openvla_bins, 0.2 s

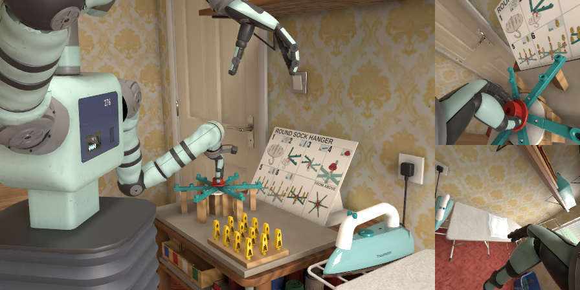R 75 -127 749, 3 98 20, 98 1 -20, 81, tips 13 -10 103, 18 89 104, 3 90 105. L 6 117 1557, 3 98 21, -11 21 -97, 27, tips 13 -18 104, 18 -57 105, 3 -58 106. Base. Camera 567, -3 -98 -20

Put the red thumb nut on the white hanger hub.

128 128 128 128 128 128 255 128 128 128 128 128 128 128 128 128 127 128 127 129 182 139 37 128 127 127 127 129 127 128 128 128 128 128 128
